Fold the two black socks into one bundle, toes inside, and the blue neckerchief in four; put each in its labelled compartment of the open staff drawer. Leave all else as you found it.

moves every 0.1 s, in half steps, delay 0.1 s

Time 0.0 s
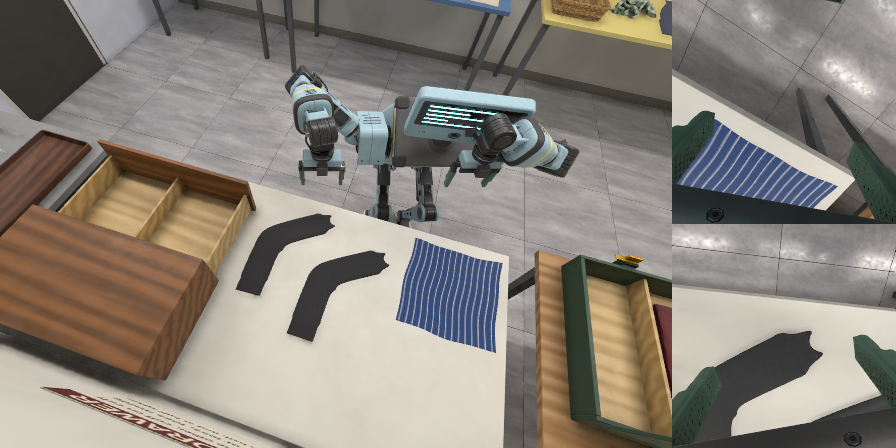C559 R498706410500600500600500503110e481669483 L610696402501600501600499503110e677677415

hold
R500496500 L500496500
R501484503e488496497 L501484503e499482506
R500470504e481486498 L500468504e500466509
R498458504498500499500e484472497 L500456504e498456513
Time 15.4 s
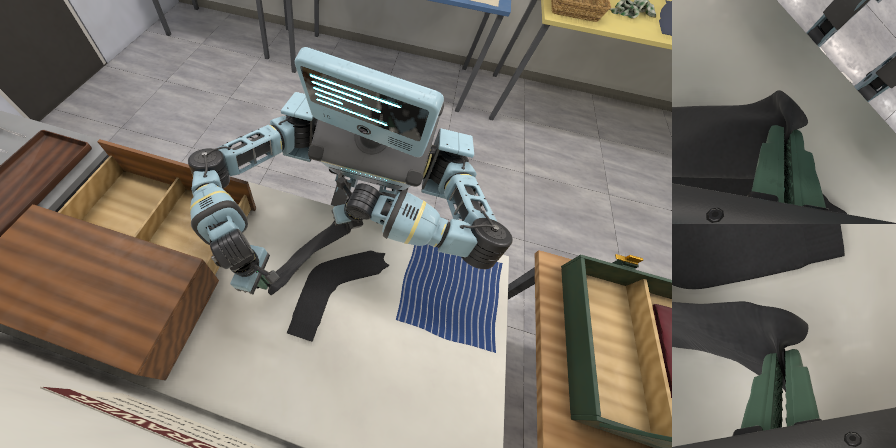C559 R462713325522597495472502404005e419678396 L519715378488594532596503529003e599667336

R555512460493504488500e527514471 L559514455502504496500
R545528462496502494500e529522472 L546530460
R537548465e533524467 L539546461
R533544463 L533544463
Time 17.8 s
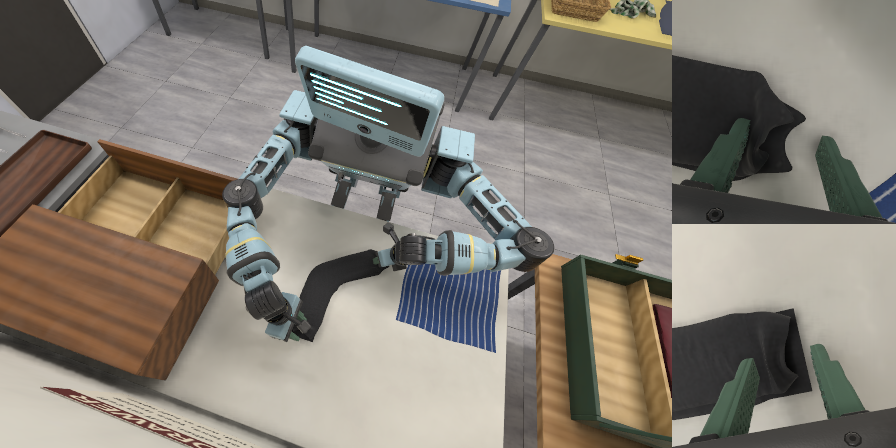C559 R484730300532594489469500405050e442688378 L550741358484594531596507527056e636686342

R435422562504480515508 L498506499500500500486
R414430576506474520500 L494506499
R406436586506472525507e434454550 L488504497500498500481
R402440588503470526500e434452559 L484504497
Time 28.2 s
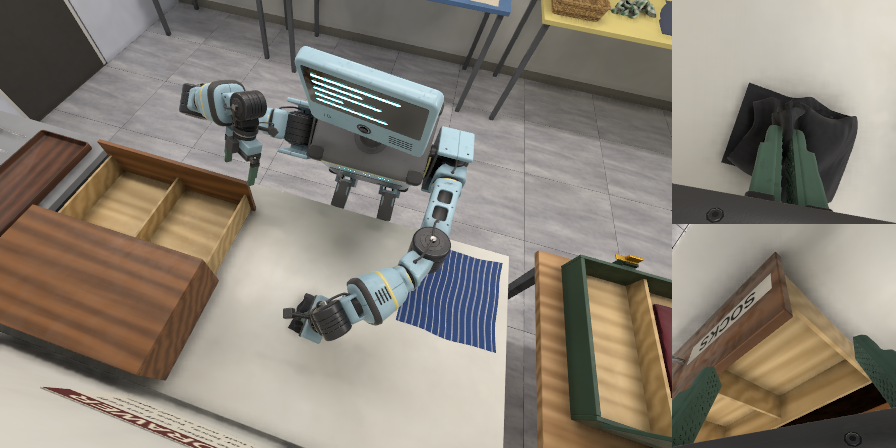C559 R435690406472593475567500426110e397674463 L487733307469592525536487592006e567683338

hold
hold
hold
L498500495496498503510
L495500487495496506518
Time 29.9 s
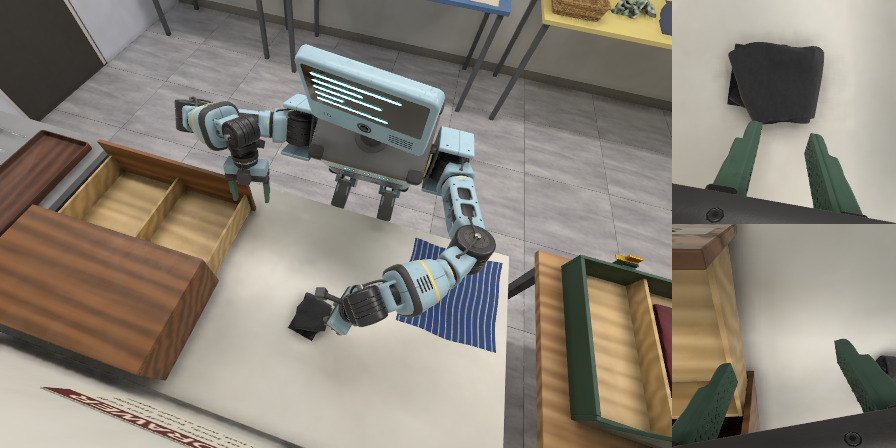C559 R448696383500597474600501501080e396674446 L508716308470594518555502583037e593672334

R574542462510408507500 L615496560492520489500
R583550475510408507492 L619498562490520489500
R590556488507410508500e528508414 L615506562490522489500
R592558498505412509493e535508413 L607516565490522489500
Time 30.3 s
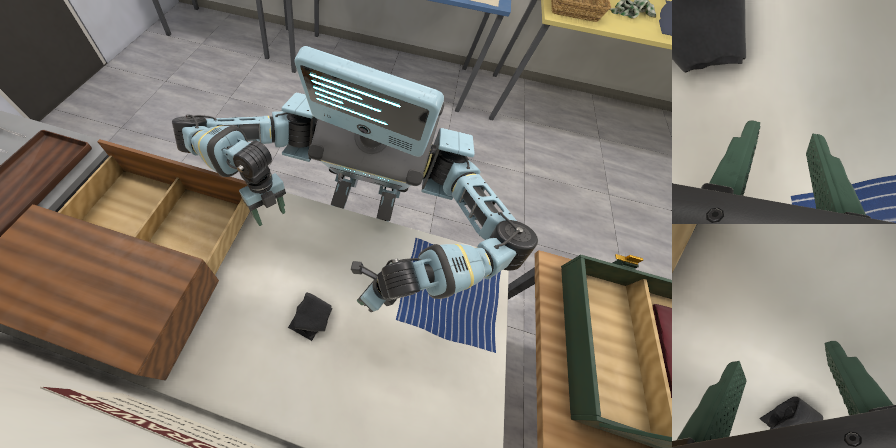C559 R463705375510598486577501563065e400676428 L533716321480597515567502575040e617669337

R593560500504412511500 L599530567490524489500
R593560500504412511492 L590540567488524488503e574508531
R591560499502414510500 L578550564488524488500e566512529
R591560499499414511494 L571556565486524489500e558518528
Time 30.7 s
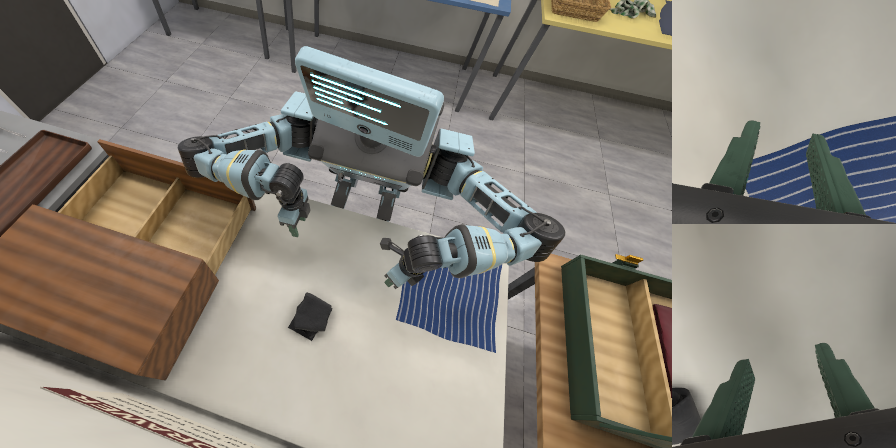C559 R483718374508600496522502598050e409679408 L554721334490599509579503562043e636671343

R585558499497418510500 L562554561486522491500e550520526
R576548499496428509500 L549544550489520495500
R549532499496452505500 L531528533493512497500
R521514499497480501500 L514512513
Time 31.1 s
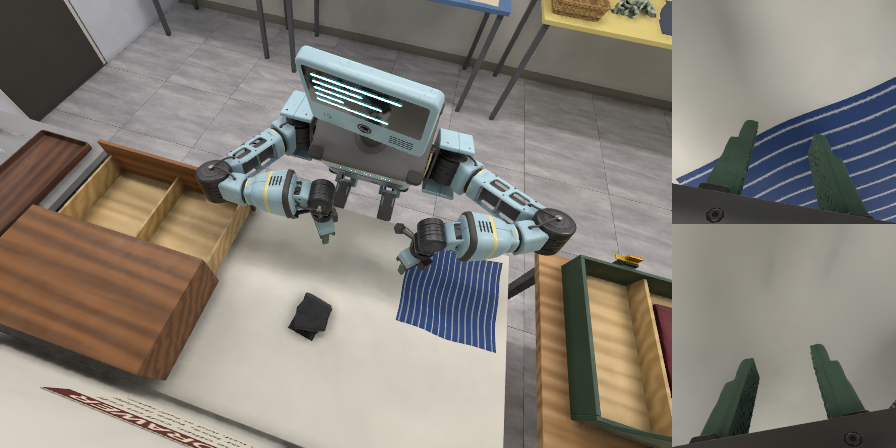C559 R501730374501600498463502593044e425684390 L567732347496600500588503547043e646675349

L501502503501502498500
hold
hold
hold
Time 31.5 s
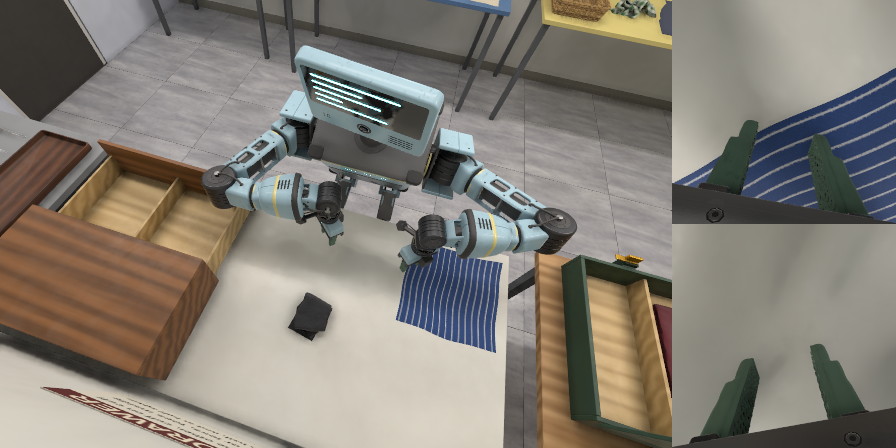C559 R504732374501600497454503589044e427685388 L569734349498600499589503545043e648675350

B499502500
B498505500
B497508500
B495513499
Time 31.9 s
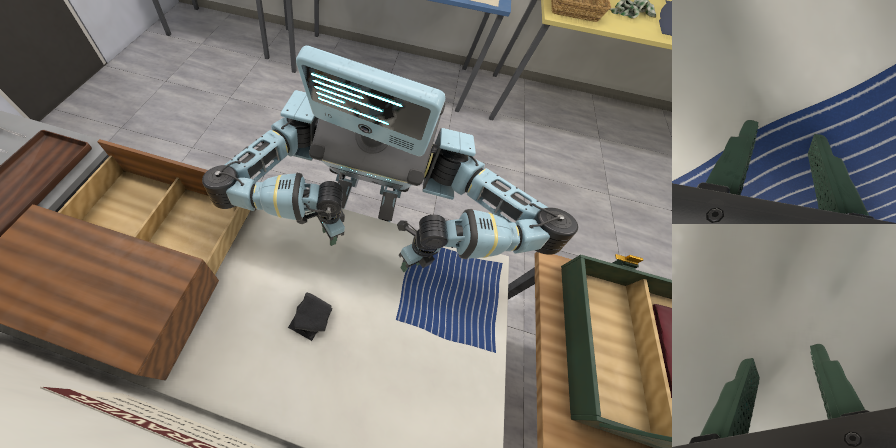C559 R505732374501600497455503589044e428685388 L570734349498600499589503545043e649675350

B494517499
B493521499
B491524500
B490527499
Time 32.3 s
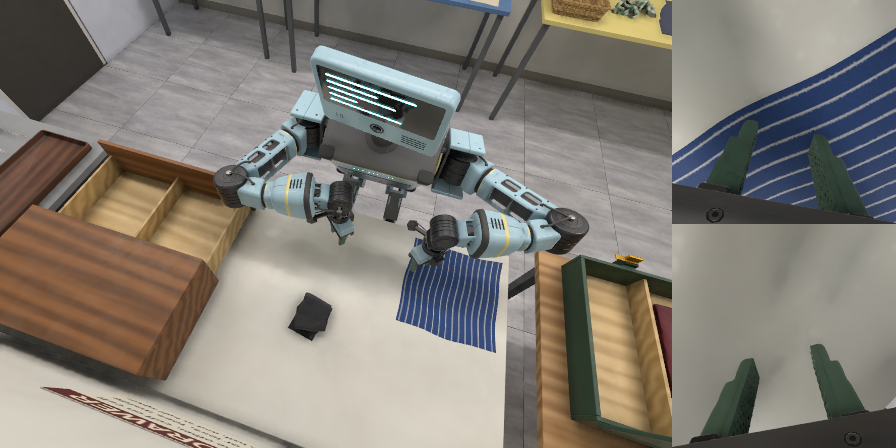C559 R513732375501600497455503589044e435685388 L578734349498600499589503545043e655675350

B489530499
B488533499
B487534499
B486536498
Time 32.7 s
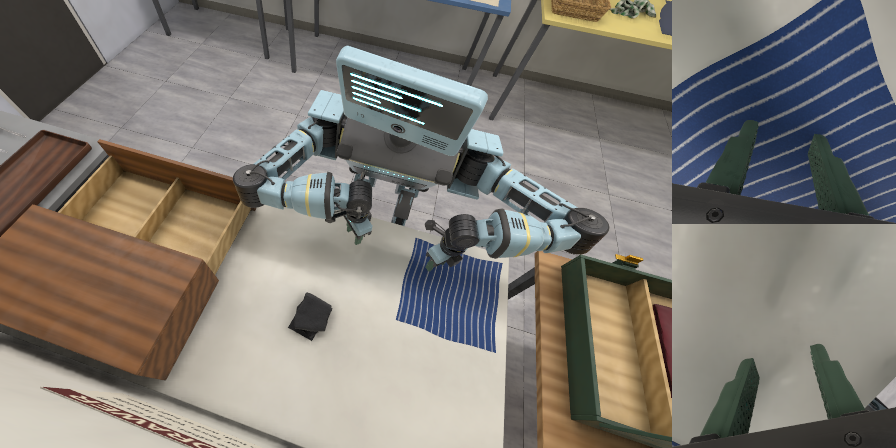C559 R527732375501600497455503589044e448685389 L592734350498600499589503545043e669675350

B486538498
B486538499
B486538499
B486538499
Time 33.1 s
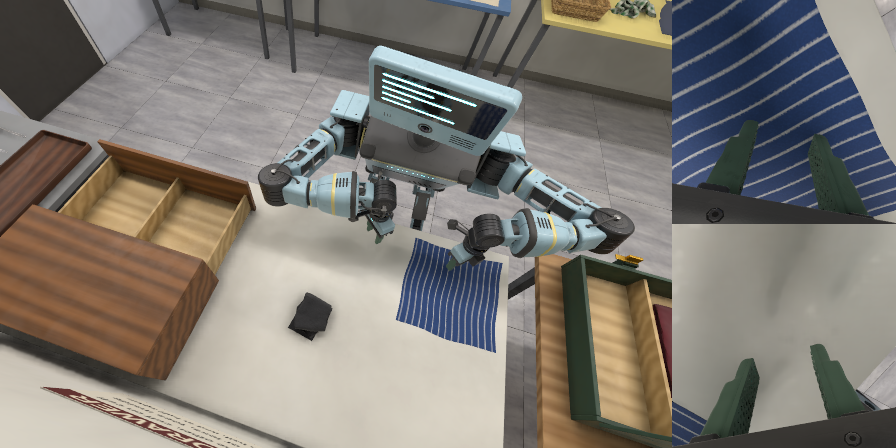C559 R544732376501600497455503589044e465685391 L609734350498600499590503544043e685675351

B486538498
B487536498
B487535499
B488533499
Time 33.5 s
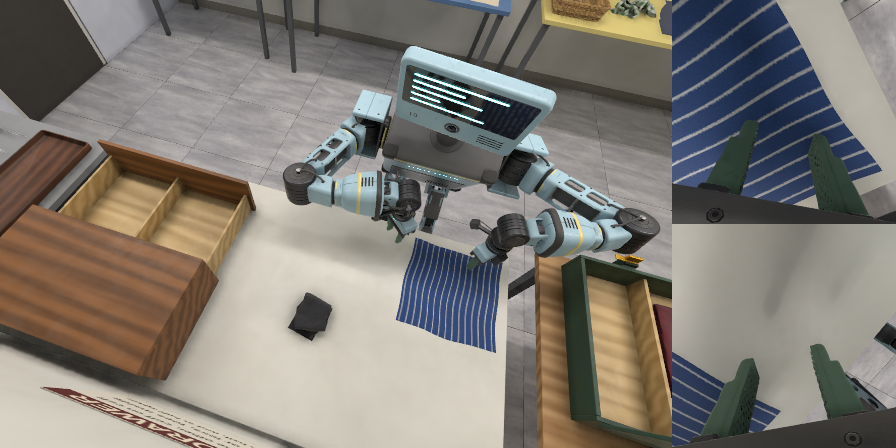C559 R561732377501600497456503590044e482685392 L626734351497600499590503544043e702675351

B489531499
B490528499
B490525499
B492522499
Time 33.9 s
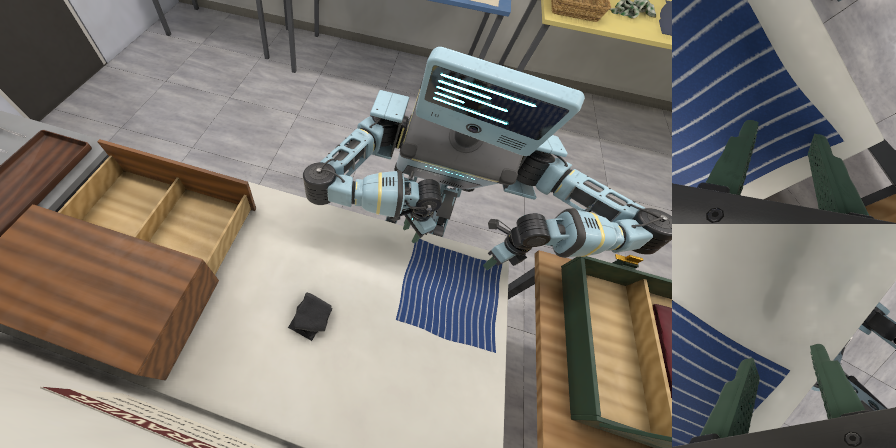C559 R574732378501600497456503590044e497685393 L639734351497600499590503544043e716675351

B493519499
R500500500 B495515500
B496510500
B498506500
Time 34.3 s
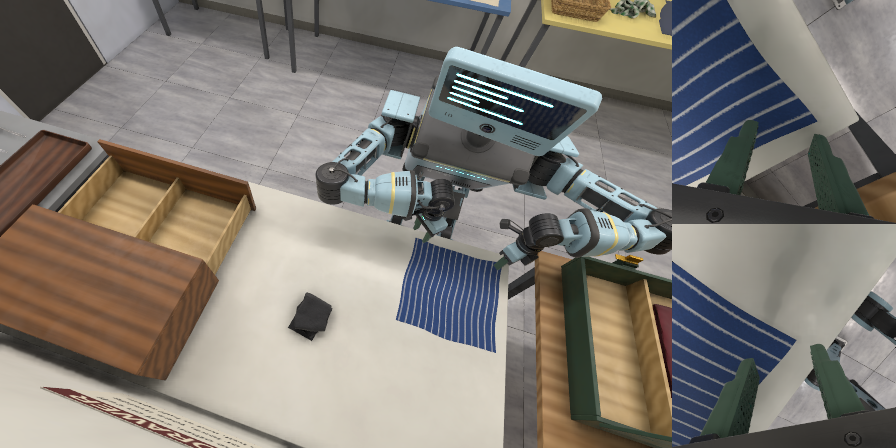C559 R583732378501600497456503590044e505685393 L647734351497600499590503544043e725675351

hold
hold
hold
hold
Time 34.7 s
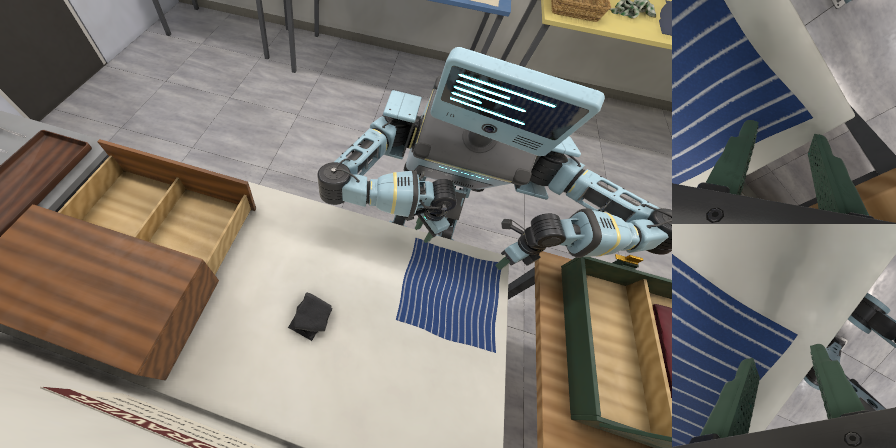C559 R583732378501600497456503590044e507685393 L648734351498600499590503543043e727675351

hold
R499516497 L505516509
R498534495 L507534517
R498544495 L507542517500498500500
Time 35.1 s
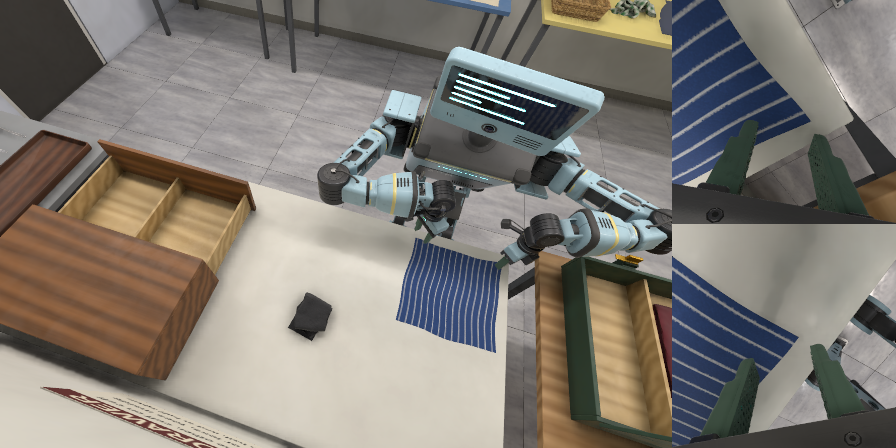C559 R583734378501600497456503590044e507686393 L648736353498600499590503543043e727676351

R498542495 L506540512
R499530497 L502530505
R500516500500498500500 L502518501
R500506500 L500508500
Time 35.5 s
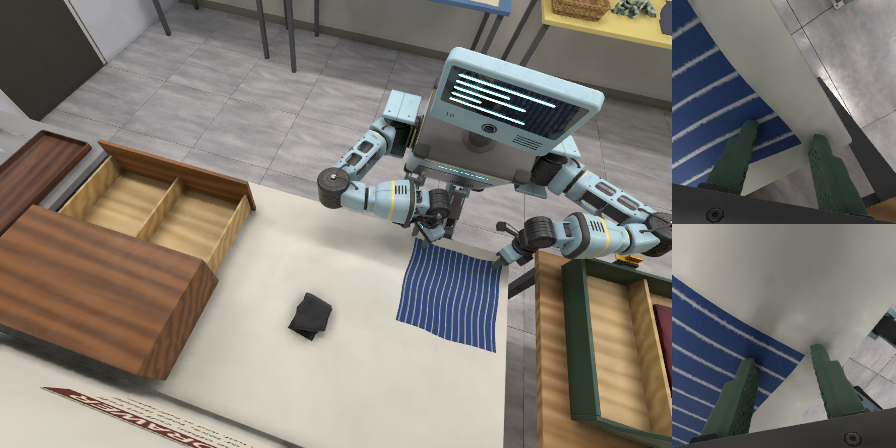C559 R583742377501600498456503590044e507691393 L649743355498600499590503544043e728680351

hold
hold
R503502495500500500485 L495506497499500502486
R505504489500500500471 L491504496499500502472
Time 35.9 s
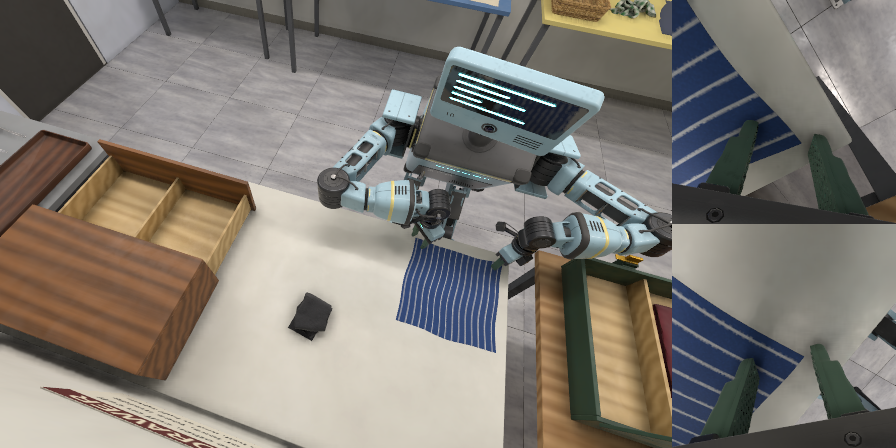C559 R583742377501600498456502590044e507691393 L649743355498600499590502544043e727680351

R506504487 L487504494
R503504490500500500490 L486504491499500502490
R503504490500500500492 L492504494500500500492
R503504490502502501493 L492504494500500500491
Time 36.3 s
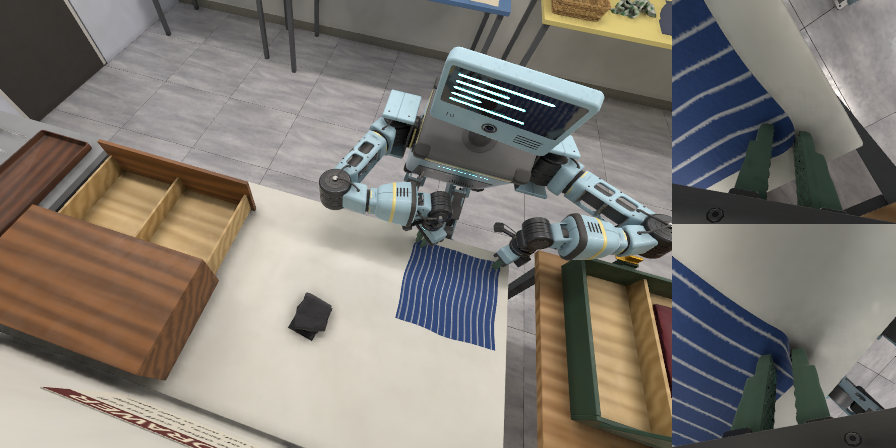C559 R584742375502600497455503589009e508692392 L647743354497600499590503544020e726680349

R501504494502502501495 L493504497500500500493
hold
L500504500501500498495
hold
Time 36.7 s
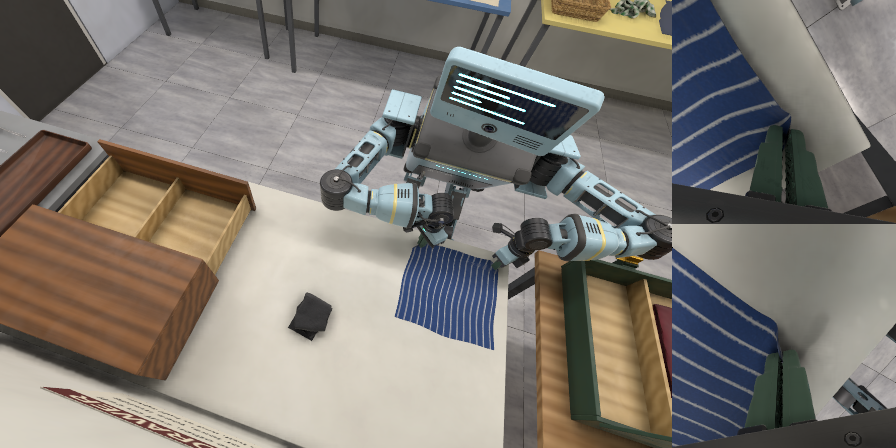C559 R585742374501600498456503590002e509692392 L646743353497600498590503544002e724680349

hold
hold
R496476489500506500500e500500500 L498476490500492500500e499482502
R493446479500516500500e500464500 L495448478500484500500e496468503
R485426462502528501500 L488426461500472500500
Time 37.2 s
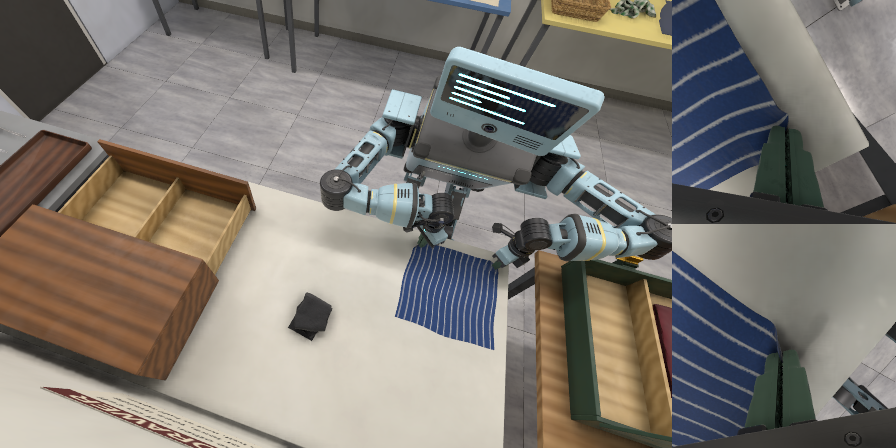C559 R584740373501600498458503590002e509692392 L646741353498600499589503546001e724679349

R481422447502540501500 L481422447503460499500
R476432431502552501500 L476428431503450499500
R472444420502560501500 L472442420501442498500
R470460415500562500500 L472460415501438498500e459474485
